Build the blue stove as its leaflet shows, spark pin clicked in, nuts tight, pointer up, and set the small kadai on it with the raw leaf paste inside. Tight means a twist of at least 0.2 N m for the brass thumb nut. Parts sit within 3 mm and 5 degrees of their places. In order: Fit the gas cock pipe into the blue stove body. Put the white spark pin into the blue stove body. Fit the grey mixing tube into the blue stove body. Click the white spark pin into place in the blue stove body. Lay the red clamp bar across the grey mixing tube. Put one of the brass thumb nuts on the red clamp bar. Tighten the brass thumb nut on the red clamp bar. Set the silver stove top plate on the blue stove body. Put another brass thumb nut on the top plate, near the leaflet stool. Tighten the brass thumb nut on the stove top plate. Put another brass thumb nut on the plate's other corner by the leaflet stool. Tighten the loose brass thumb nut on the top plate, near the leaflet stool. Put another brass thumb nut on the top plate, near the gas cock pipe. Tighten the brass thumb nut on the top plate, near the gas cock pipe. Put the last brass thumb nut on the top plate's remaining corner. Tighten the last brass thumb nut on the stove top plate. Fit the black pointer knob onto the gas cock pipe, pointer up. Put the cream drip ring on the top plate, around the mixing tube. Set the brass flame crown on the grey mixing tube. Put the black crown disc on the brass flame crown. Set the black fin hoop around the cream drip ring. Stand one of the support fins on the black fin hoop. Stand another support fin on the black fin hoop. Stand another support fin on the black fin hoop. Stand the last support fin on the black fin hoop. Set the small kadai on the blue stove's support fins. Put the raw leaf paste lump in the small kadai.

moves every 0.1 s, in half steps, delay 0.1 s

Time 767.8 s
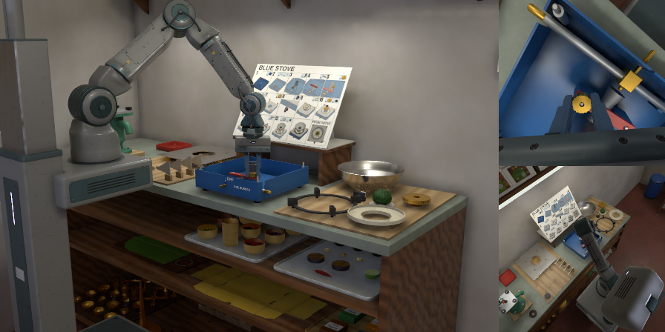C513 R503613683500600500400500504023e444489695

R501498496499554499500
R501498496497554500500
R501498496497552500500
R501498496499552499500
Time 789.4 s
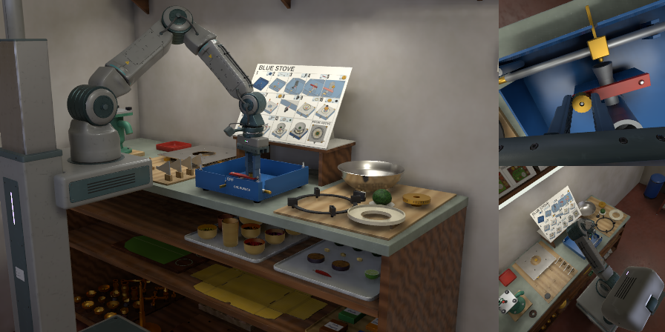C513 R502612683500600500443500582025e441494704

hold
hold
R500500497500502500514
R500500497500500500511
hold
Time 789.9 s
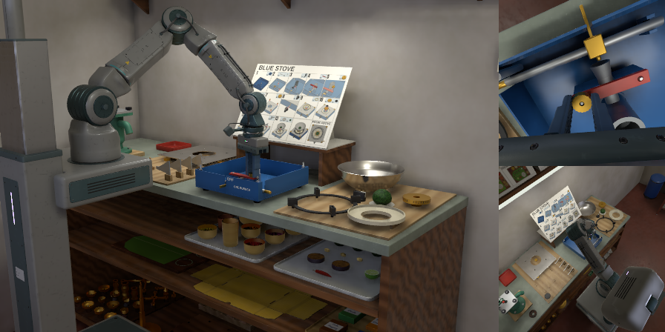C513 R503612683500600500445500584028e441494705

hold
R500502500500476500500
R500502500500430500500
R500500500500394500500
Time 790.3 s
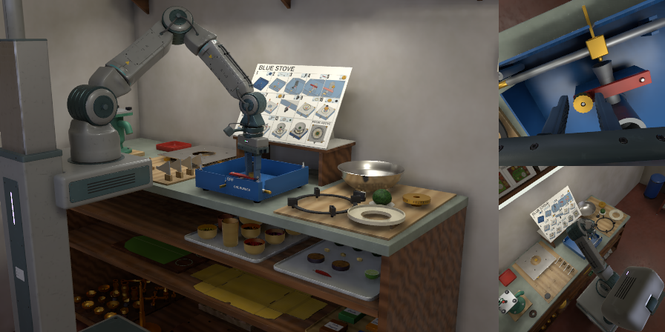C513 R503613683500600500440500580036e442494704

R500498500500380500500
R500500500500380500500
R500500500501380501500
R500500500501380501500
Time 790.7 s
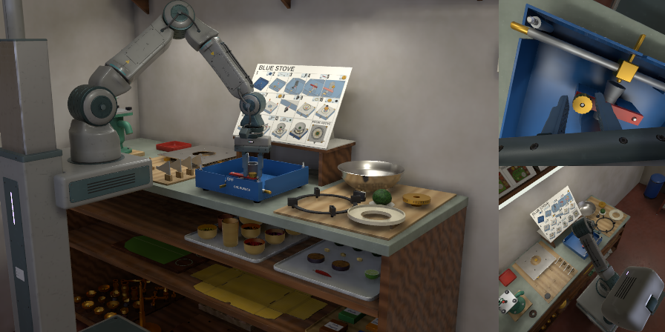C513 R503613683500600500401500513036e444490696

R500498500501380501500
R499498501501380501500
R501498501501380499500
R500500500501380499500
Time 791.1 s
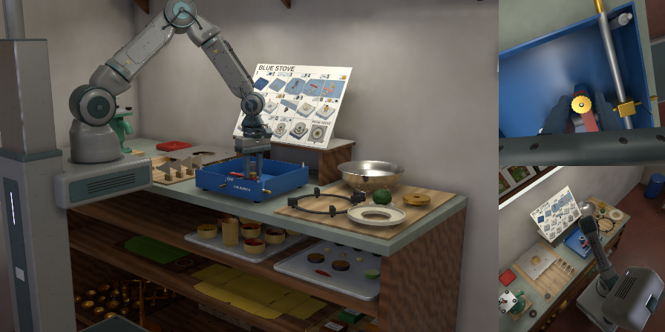C513 R503613683500600500426500433036e446486686

R500500500501382501500
R499500501501382501500
R499500501500380500500
R500500500500380500500
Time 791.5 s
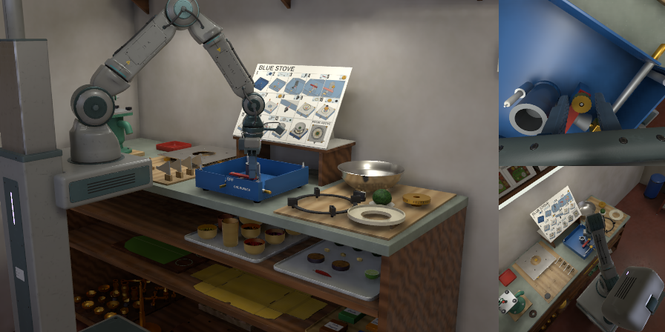C513 R503613683500600500502500400036e449485677

R500500500500380500500
R500500500501382501500
R499500501501382501500
R500500500501406499464
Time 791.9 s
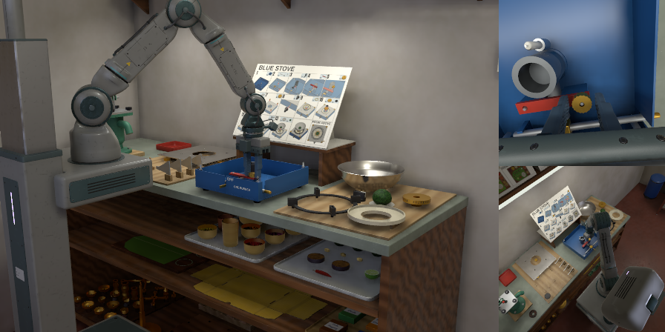C513 R503613683500600500578500437036e451484668

R500500500501452499500
hold
hold
R500500500500516500500
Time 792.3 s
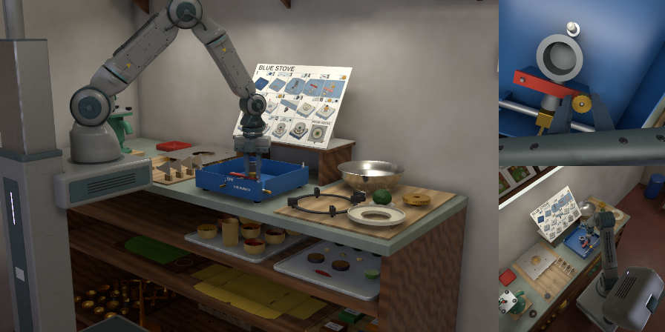C513 R503613683500600500597500475025e452484664

R500500500499546501500
R500500500499554501500
R500500500500532500500
hold
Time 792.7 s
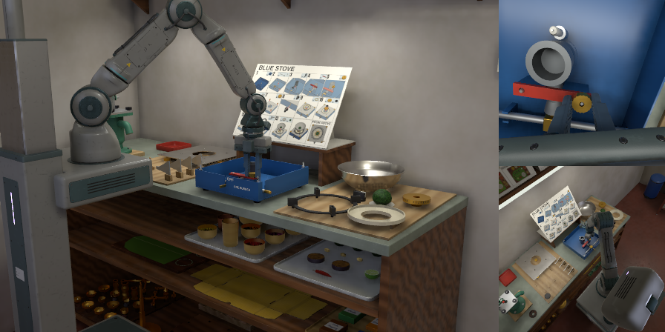C513 R503613683500600500588500453025e452484666

R500500500500502500500
hold
hold
R500500500500522500500
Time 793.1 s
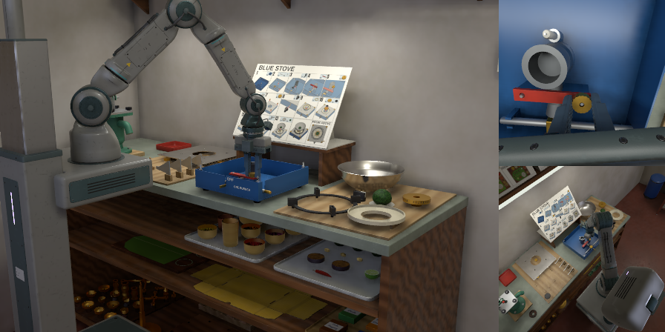C513 R503613683500600500586500449024e452484667

R500500500500542500500
R500500500500552500500
R500500500500552500500
R499500499500554500500
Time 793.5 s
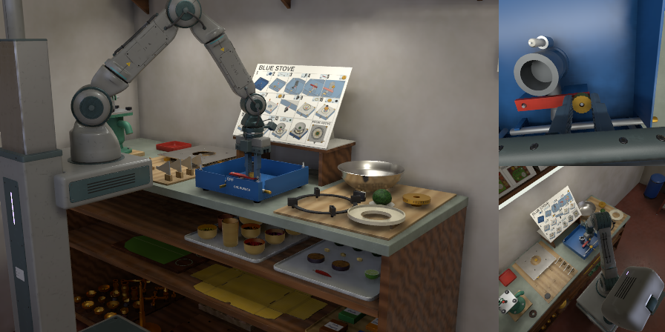C513 R503613683500600500572500430024e451484669

R500500500500552500500
R500500500500540500500
R500500500500528500500
R500500500500520500500
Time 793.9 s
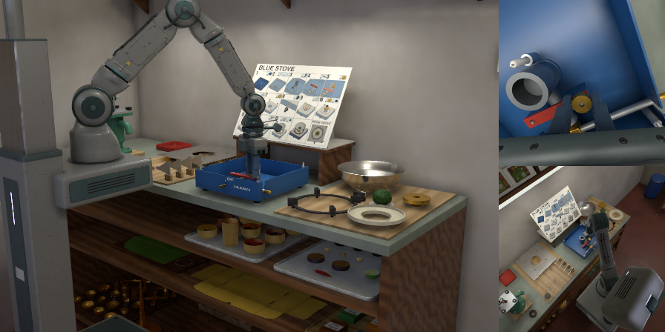C513 R503613683500600500545500411025e450484672

R500500500500518500500
R500500500499518501500
R500500500500520500500
R500500500500532500500
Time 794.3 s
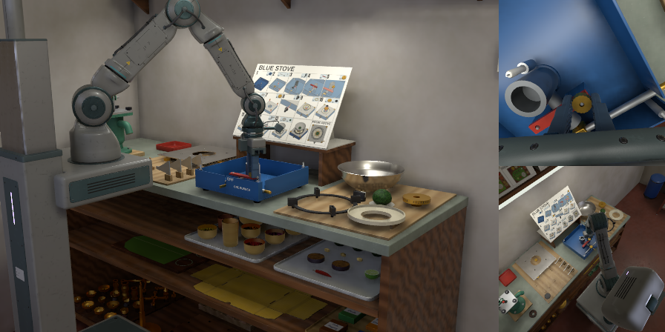C513 R503613683500600500532500405025e450484674

R499500499500546500500
R500500500500552500500
R500500500500552500500
R500500500500552500500
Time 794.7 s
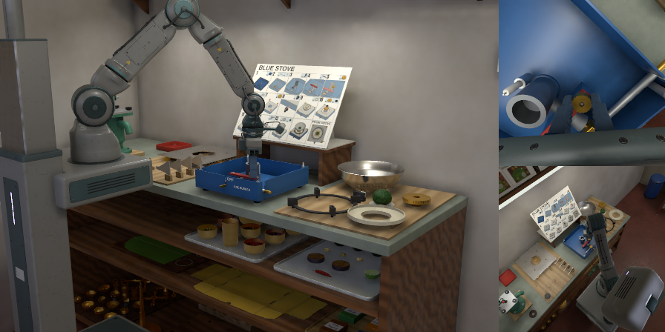C513 R503613683500600500504500400024e449484677

R500500500499554501500
R500500500499554501500
R500500500499554499500
R500500500499554499500
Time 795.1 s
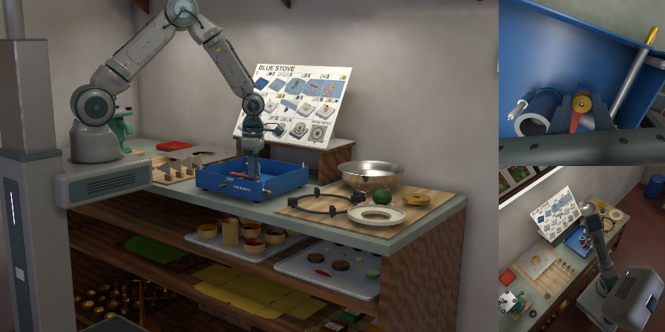C513 R503613683499600500467500406026e448485681

R500500500500554500500
R501500499500552500500
R500500500500552500500
R499500499500552500500
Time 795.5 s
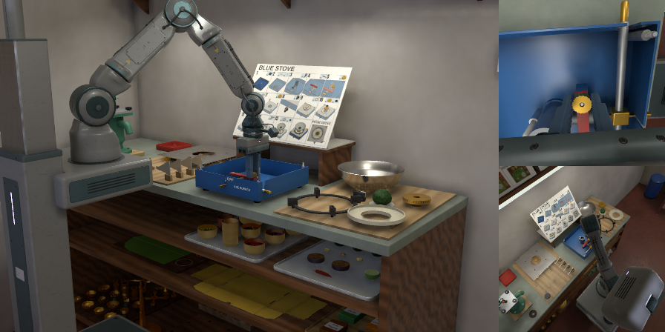C513 R503613683500600500434500425024e447486685

R499500501500554500500
R500500500499554501500
R500500500499554501500
R501500499499554499500
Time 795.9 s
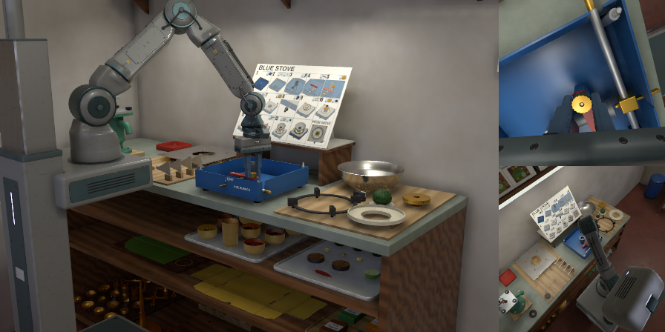C513 R503613683500600500411500454026e446487689

R500500500499552499500
R500500500500552500500
R500500500500552500500
R501500499500552500500
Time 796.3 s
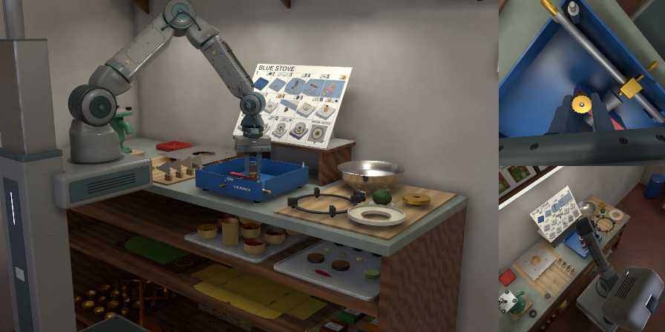C513 R503613683500600500400500490024e444489693

R500500500500554500500
R500500500500554500500
R501500501499554499500
R501500499499554499500
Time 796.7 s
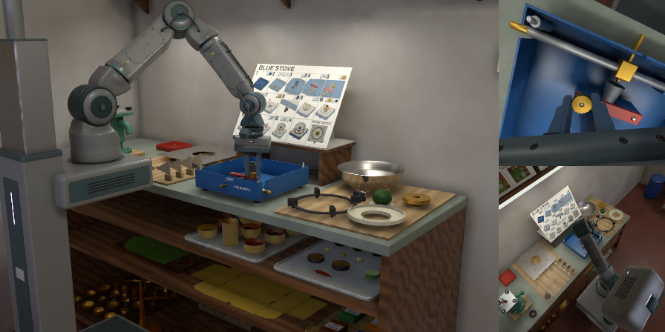C513 R502613683500600501404500527025e443490697

R501500499500554500500
R501500499500552500500
R503500500500552500500
R503500500499552499500
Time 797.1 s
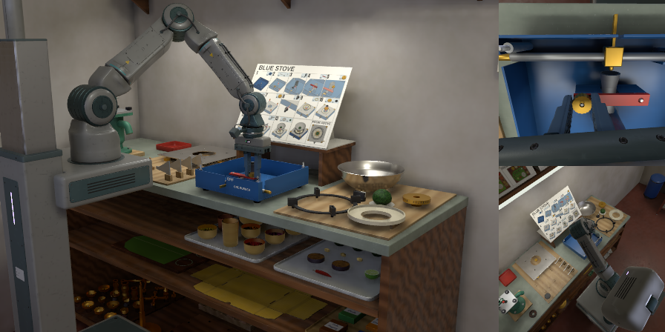C513 R502613683500600500421499561024e442492701

R501500499499550499500
R501500499500534500500
hold
hold
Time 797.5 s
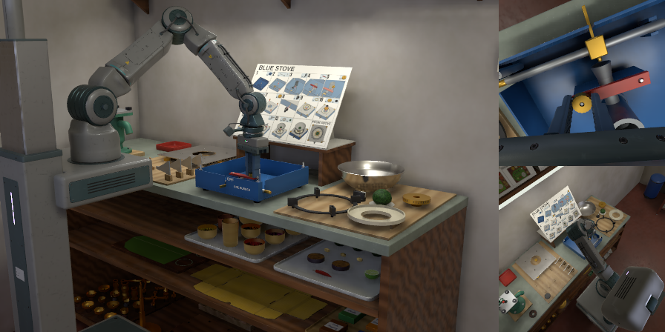C513 R502613683500600500444500583025e441494705

R501500499499512499500
R501500499499524499500
R501500499500530500500
R500500497500530500500
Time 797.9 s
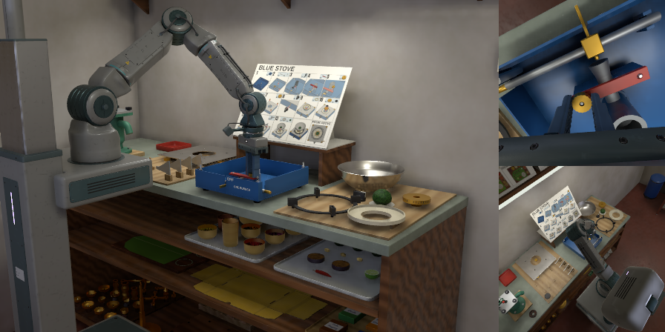C513 R502613683500600500451500587025e441495706

R500500497500530500500
R503500497499530499500
R503500497499530499500
R503500497499528499500
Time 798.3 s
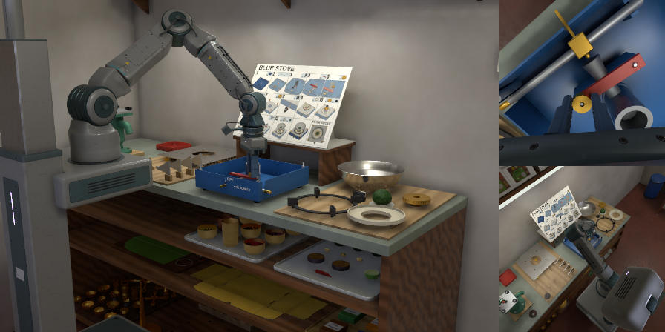C513 R502613683500600501471499596025e441496708

R500500497500518500500
hold
hold
hold
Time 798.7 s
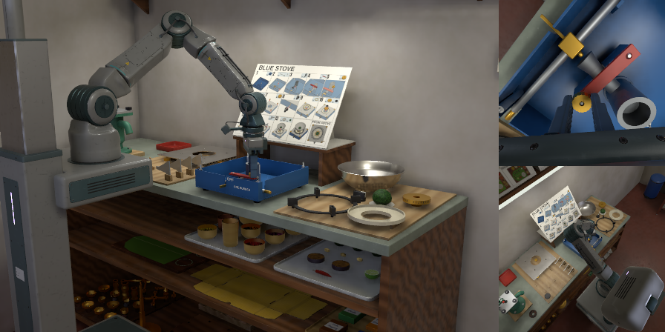C513 R503613683500600501484499599024e440497709

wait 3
R500500500
hold
hold
R500500500500500500515
R500500500500500500514
hold
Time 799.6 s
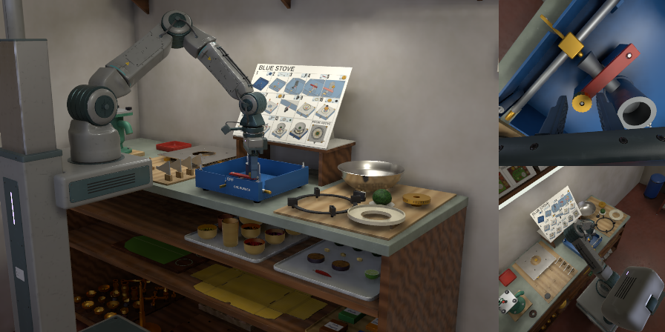C513 R503613683500600501485499599038e440497709

hold
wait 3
R500500500500476500500
R500500500500434500500
R500500500500404500500
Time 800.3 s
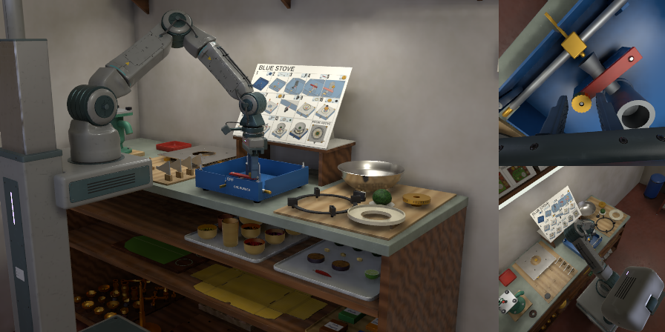C513 R502613684500600500473500596038e440497708

R499500499501392501500
R500500500501414501500
R501498499500456500500
R500498500500488500500
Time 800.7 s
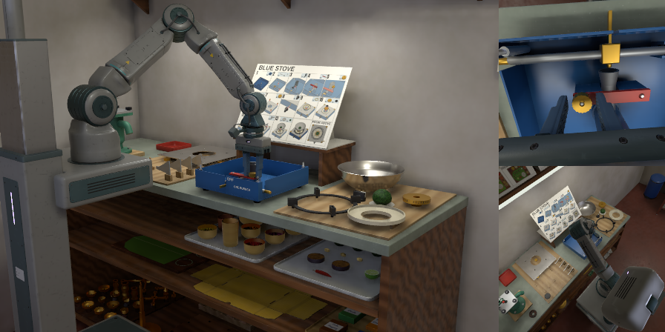C513 R503613683499600501420499560038e442492701

hold
hold
hold
R500500500500500500462
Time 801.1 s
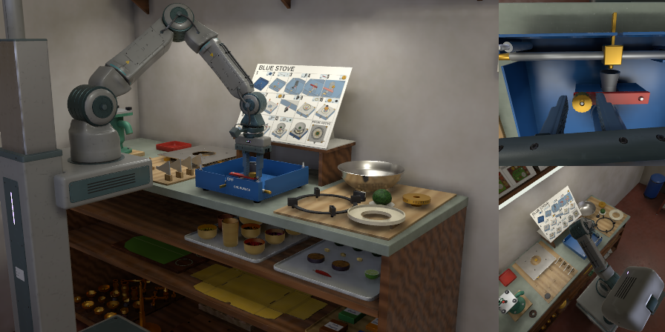C513 R503612683499600500419499559038e442492701

hold
hold
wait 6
R500500500500508500500
R500500500500520500500
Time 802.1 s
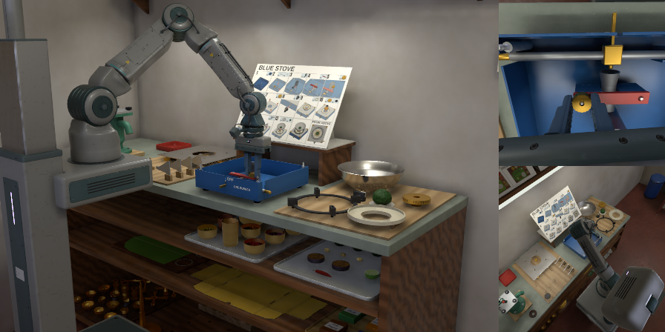C513 R502612683499600500419499559024e442492701

R500500500500528500500
R500500500500532500500
R501500501500532500500
R500500500500498500500
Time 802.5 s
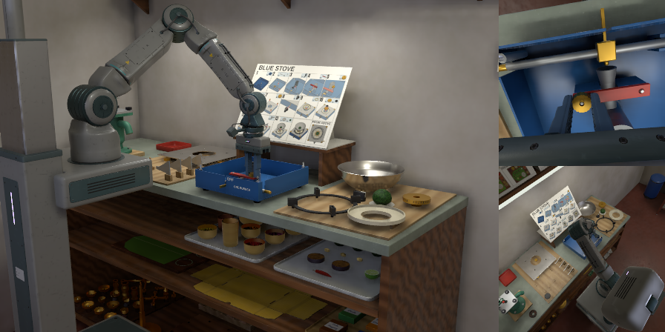C513 R502612683500600501430499571024e442493703

hold
hold
hold
hold
R500500500500500500515
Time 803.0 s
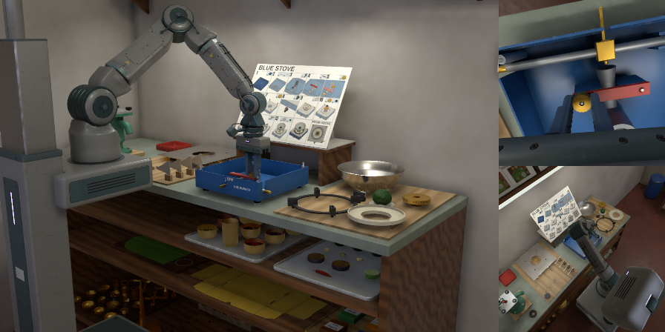C513 R503612683500600501429499571023e442493702

hold
hold
hold
hold
R500500500500492500500
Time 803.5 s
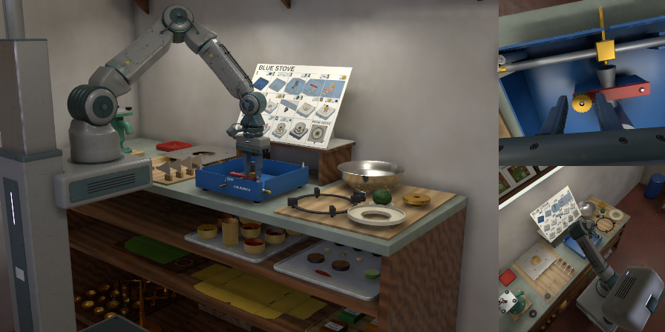C513 R503612683500600501429499571038e442493702

R500500500500480500500
R500500500500482500500
hold
hold
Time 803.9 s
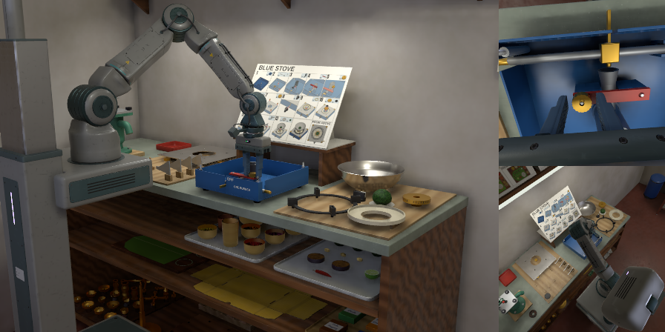C513 R503613683500600501423499563038e442492702

hold
hold
R500500500500500500462
hold
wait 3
